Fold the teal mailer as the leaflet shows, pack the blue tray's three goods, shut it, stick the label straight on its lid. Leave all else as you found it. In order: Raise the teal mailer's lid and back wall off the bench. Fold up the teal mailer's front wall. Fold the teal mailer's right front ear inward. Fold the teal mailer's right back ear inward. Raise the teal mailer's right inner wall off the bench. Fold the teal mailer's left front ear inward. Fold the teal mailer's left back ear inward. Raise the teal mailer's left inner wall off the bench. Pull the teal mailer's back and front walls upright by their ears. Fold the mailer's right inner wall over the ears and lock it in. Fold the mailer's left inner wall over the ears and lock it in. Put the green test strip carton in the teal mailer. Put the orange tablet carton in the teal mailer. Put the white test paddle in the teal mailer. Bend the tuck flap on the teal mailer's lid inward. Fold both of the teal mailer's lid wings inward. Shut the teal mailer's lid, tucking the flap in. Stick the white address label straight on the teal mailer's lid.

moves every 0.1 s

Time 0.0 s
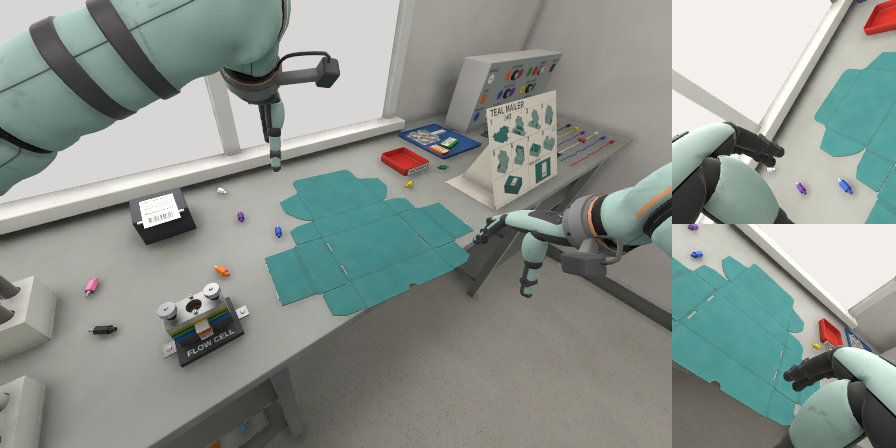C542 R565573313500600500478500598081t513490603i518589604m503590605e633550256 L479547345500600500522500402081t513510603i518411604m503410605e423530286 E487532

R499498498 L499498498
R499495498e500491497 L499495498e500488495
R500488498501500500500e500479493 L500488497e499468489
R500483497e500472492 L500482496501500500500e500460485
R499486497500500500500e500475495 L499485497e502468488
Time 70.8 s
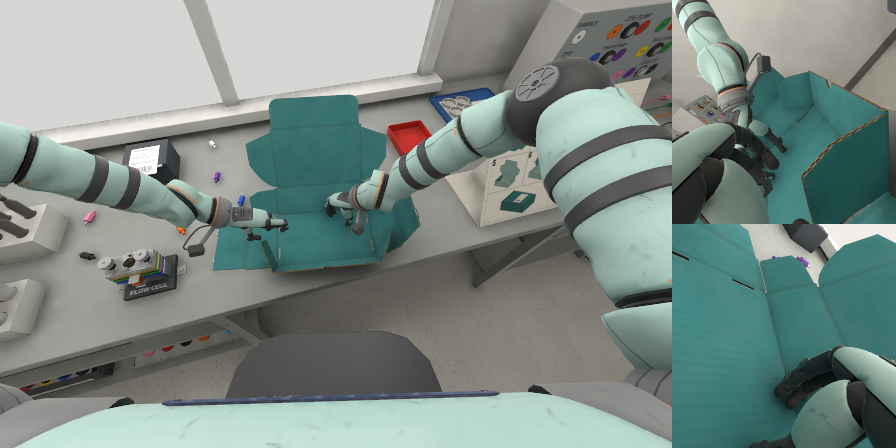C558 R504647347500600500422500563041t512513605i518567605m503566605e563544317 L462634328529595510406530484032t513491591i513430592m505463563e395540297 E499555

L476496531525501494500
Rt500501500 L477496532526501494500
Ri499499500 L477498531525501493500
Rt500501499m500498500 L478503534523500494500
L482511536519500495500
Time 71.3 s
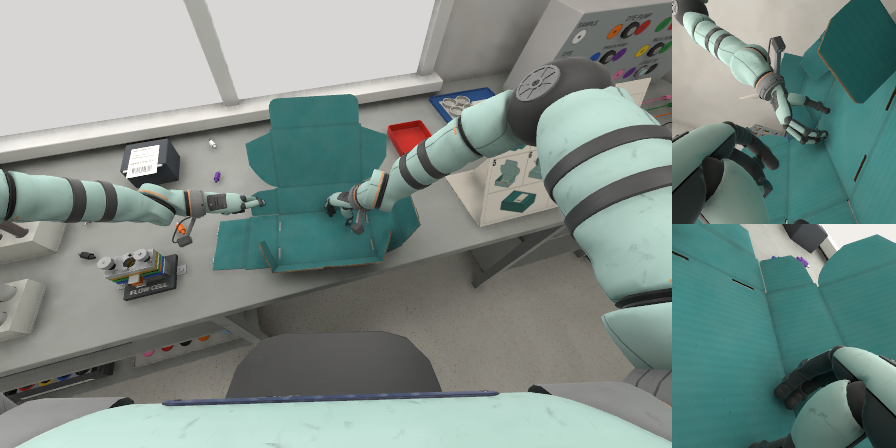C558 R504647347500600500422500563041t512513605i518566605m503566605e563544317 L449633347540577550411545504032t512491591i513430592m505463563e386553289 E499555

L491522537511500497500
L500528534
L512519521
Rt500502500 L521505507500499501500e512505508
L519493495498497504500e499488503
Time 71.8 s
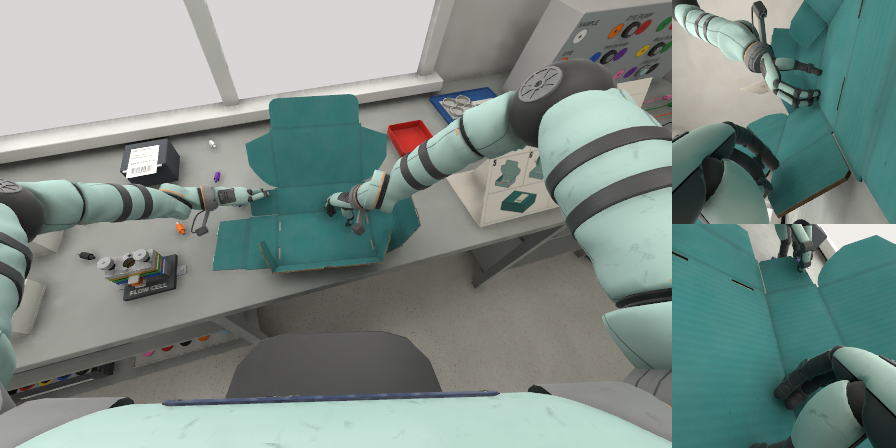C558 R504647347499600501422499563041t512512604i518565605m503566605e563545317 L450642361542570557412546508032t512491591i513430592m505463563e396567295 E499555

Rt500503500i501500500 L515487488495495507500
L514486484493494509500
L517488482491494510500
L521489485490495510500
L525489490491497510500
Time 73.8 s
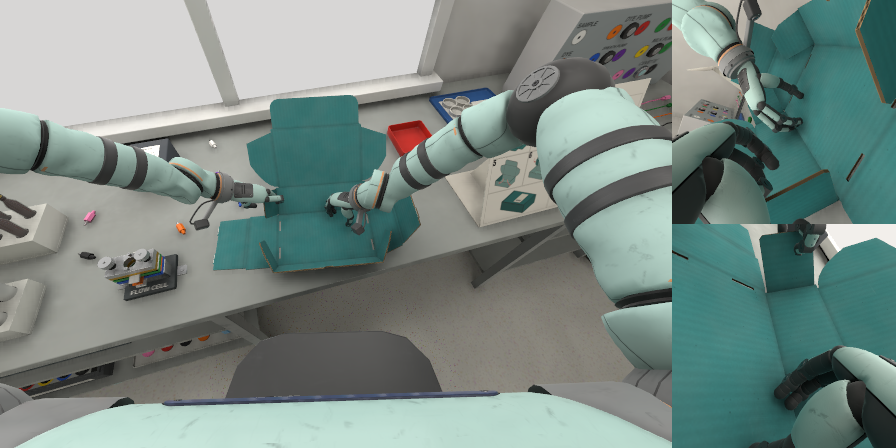C558 R504647347500600500422500563040t512512605i517565605m503565605e563545317 L455634348513594532402517493032t513491591i513430592m505463563e401537301 E499555

L451499497480502502500e511488505
L452504496481502502500e501506502
L454511496483501502500e494519499
Ri500501500m500497500 L463525496489501502500e490534497
L474534497496500501500e490540495
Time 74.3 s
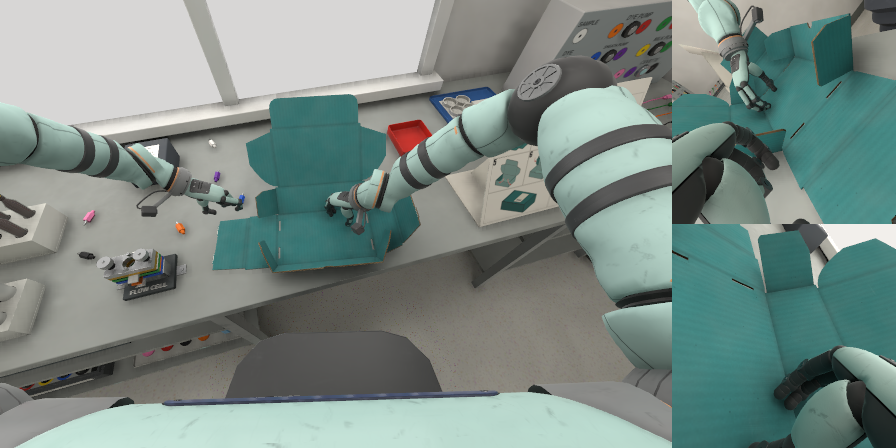C558 R504647347500600501422500563040t513513605i518565605m503566605e563544317 L430640345512599502401512492032t513491591i513430592m505463563e400542301 E499555

L487523498e493528496
L497507500e498510499
Rt500504499 L501499501
hold
hold
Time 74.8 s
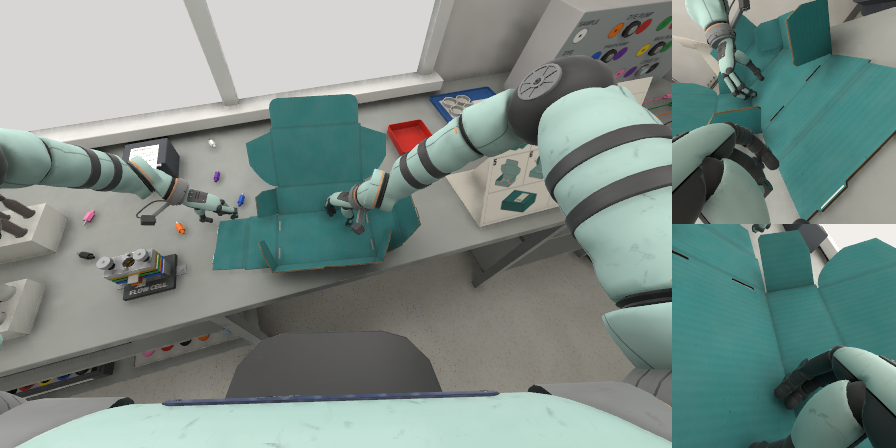C558 R504647347500600500422500563040t513513604i518566605m504566605e563544317 L426646344512599501401512491032t513491591i513430592m505463563e398549300 E499555

Rt500504500
L502503500
R502510498 L504511500500500502500e501512500
R502511498 L506513501e502514500
R503511498 L507508501e502510500
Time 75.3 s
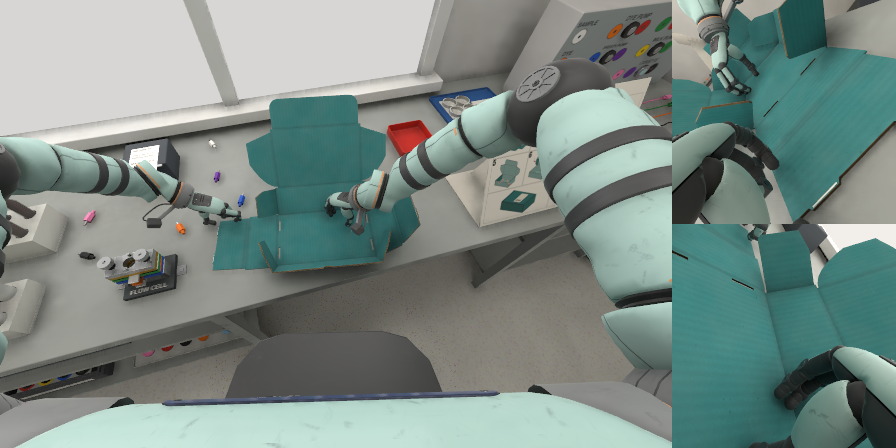C558 R503647348500600501422500563041t513512604i517565605m503566605e563545317 L427650345510599501401510491032t513491591i513430592m505463563e399553300 E499555

Rt500505500i501500501 L508503501e501505500
L509502501e500504500
L508502501t500501500e500504500
Le500504500
hold
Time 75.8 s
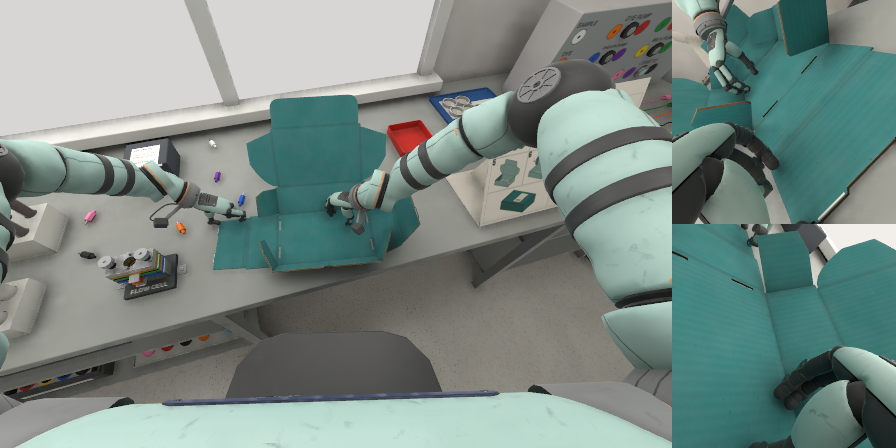C558 R504647348500600501422499563040t513513604i518565605m504565605e563545317 L430650346509600502401509491033t513492591i513430592m505463563e399554300 E499555

L504502500t500499500
hold
Ri501501500m499498500 L503501500500500494500t500498500
Rt500505500 L503498500500500485500
L503496500501501478500t500497500
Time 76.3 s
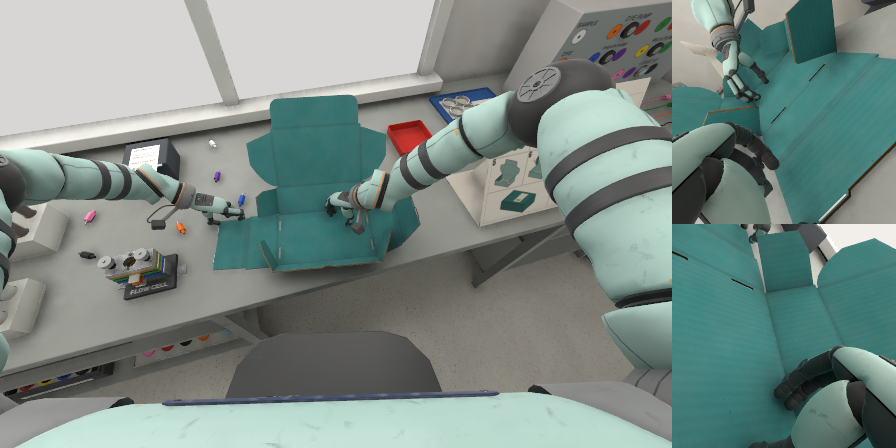C558 R504647348500600501422499563040t513513604i518566605m503565605e563545317 L430649346523597502403523491034t513493591i513430592m505463563e397557299 E499555

L502495500502500476500
Rt500506501m500499501 L503493500502500481500
L506492500501500490500t499496499
Rm500500501 L509488500500500497500t499495499
L512483501500500501500
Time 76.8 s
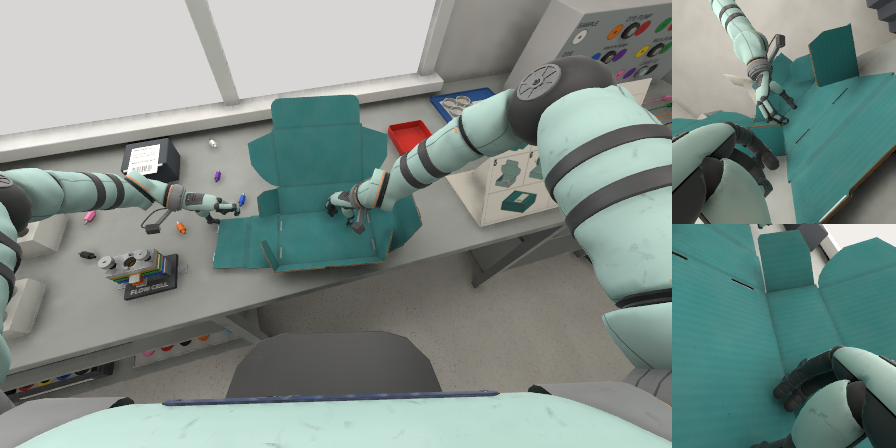C558 R505647348501600500423501563039t511512605i518565605m503563605e563544317 L431645345541591504409542492035t513494592i513430592m505463563e395563295 E499555

L514481501499500504500t500494498
Ri500502501m500503501 L515482501499501507500t500493498
Rt504507500 L514485501499501509500
Rt505507499m501504501 L514488502499500509500
Rt506507499 L516490502498500510500
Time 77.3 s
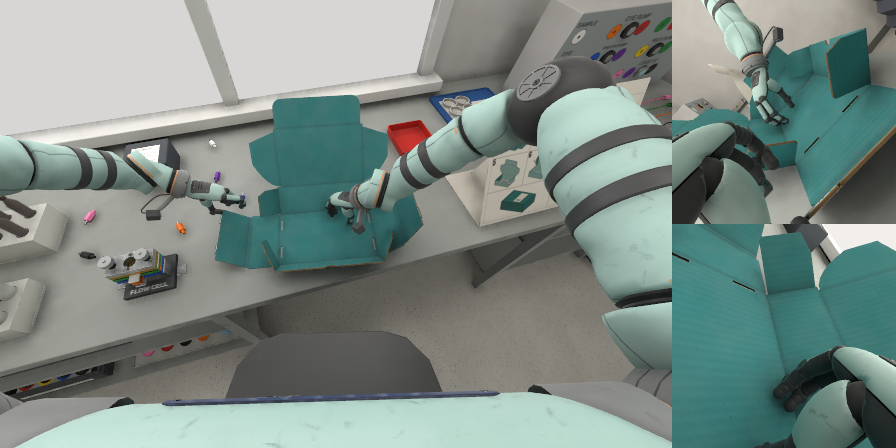C558 R504647348500600500422500563039t509513605i518565606m503564605e563544317 L436637346527596503404527491030t513489591i513430592m505463563e394550297 E499555

Ri499503501m501504501 L517492502498500510500t500498499
Rt507507499i499503500m500504500 L514494501499500507500
Rt506505499m500504500 Lt500499500
Rm500504500 Lt501501500
Ri499503500m500504501
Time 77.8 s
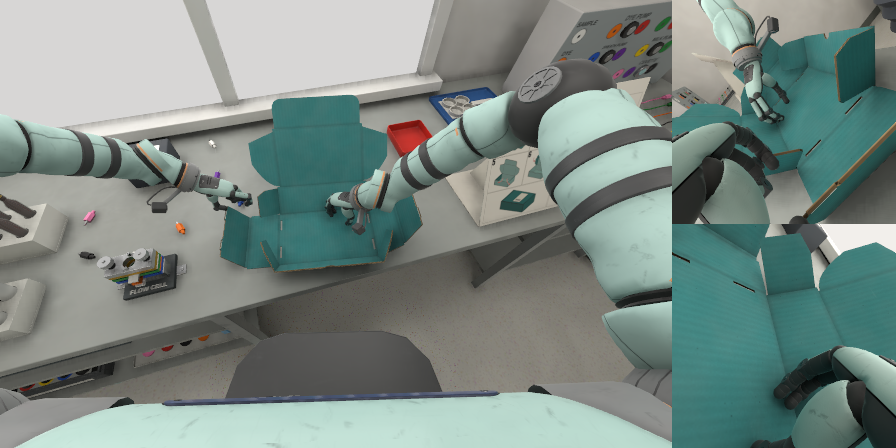C558 R504647348500600501422499563038t512515604i518565605m504566605e563545317 L439634346518598502402518491029t512488590i513430592m505463563e396543298 E499555

Rt506503500 Lt501501500
R501511499 Lt501501500
Rt506503501 L503500500
L499504500t501501500
Rt507503501i499504501 L493511500500501501500
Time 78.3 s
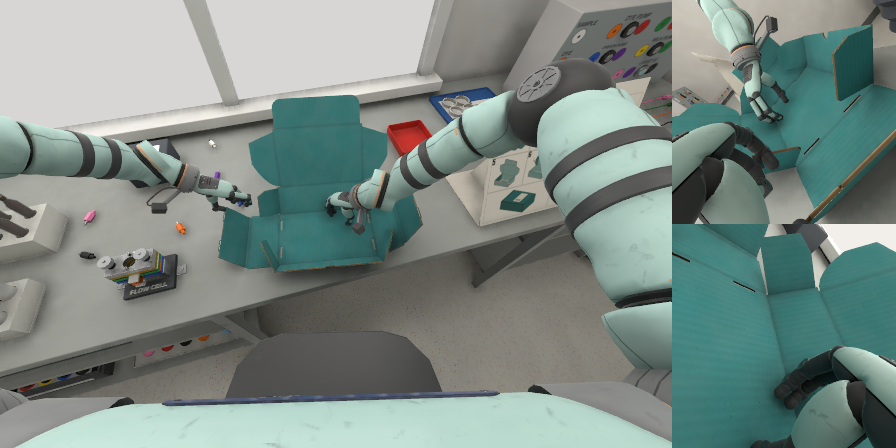C558 R504647348500600500422500563038t512515604i518566605m504566605e563545317 L438636346518598502402518491032t513491591i513430592m505463563e396544299 E499555

Rt507502501m499504501 L489517499
L488519498
L487520498499500500500t500499500
Rt508502501 L485520499
L488518499
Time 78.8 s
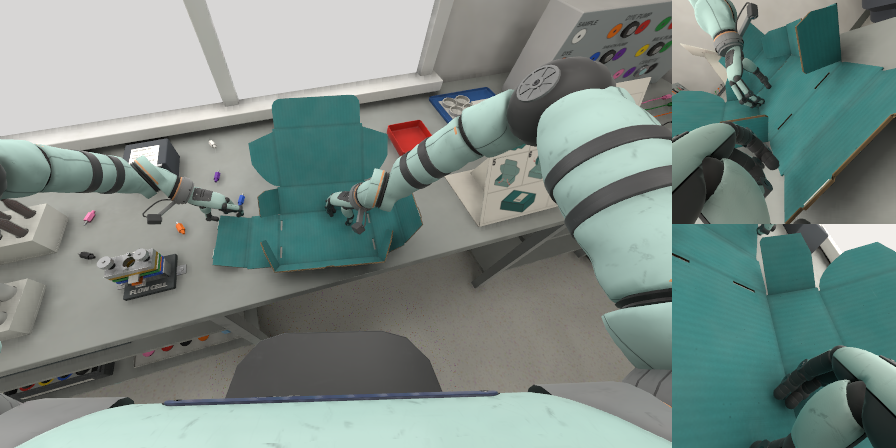C558 R504647348500600500422500563039t512514605i518565605m503567605e562544317 L429646345517599501402517492032t513491591i513430592m505463563e395552298 E499555

Rt508501500m500502501 L495515499
L502510501
Rm500501502 L509504502
Rt507501500m500501501 L512501501
L512500500
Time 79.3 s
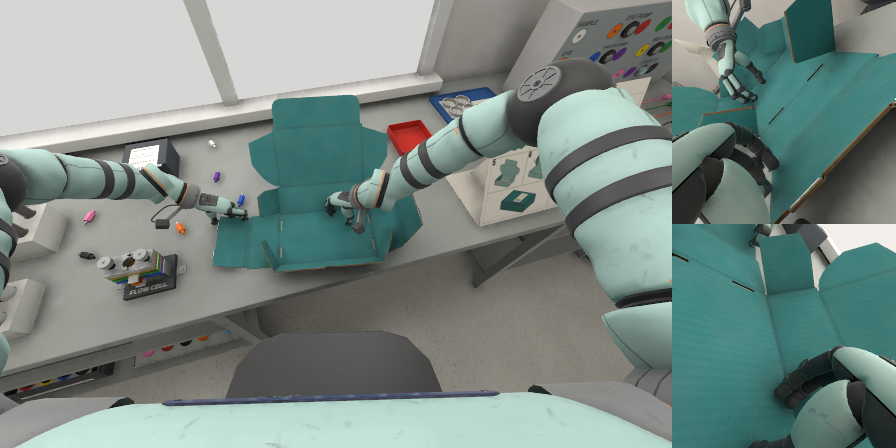C558 R504647348500600501422499563040t513514604i518566605m503567605e563545317 L432650345517599501402517491032t513491591i513430592m505463563e397557299 E499555

Rt507501500m500501501 L510495499
Rm500500501 L506488498
L504483497
L506481496500500501500
L509478495500500503500
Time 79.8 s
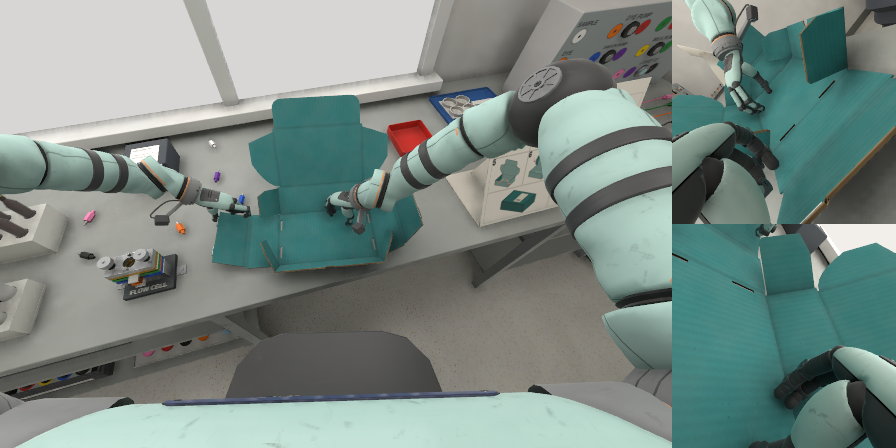C558 R504647348500600501422499563040t513513604i518566605m503566605e563545317 L436642344515599502402515491032t513491591i513430592m505463563e395550298 E499555

Rt507501501 L514473495499500504500
Ri500503500 L518471495499500504500
Rm500500501 L522472494499500504500e503472499
L525473493499500504500t499500500e505473500
L527476492499500503500
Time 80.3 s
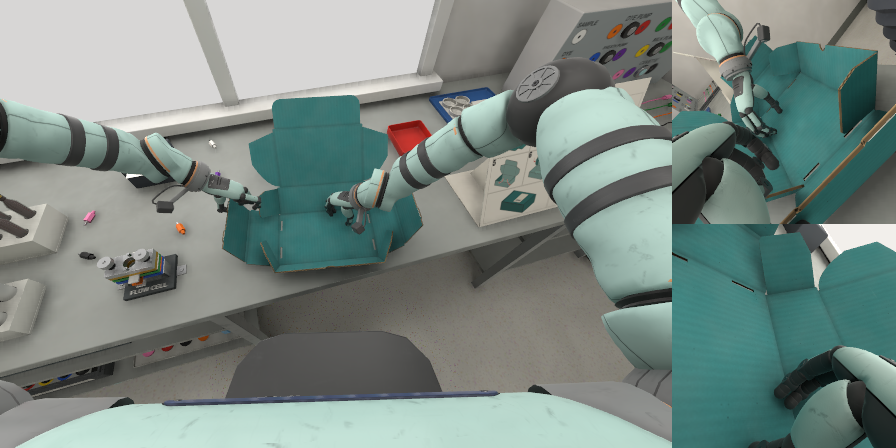C558 R504647348500600500422500563040t513513605i518566605m504566605e562545317 L445629340508600501401508491032t513491591i513430592m505463563e397534297 E499555

Rt507501500 L529480492499500502500
Rm499500501 L531482493
L531485493500499499500
L532488493500499497500t501500500
L532492493500500495500
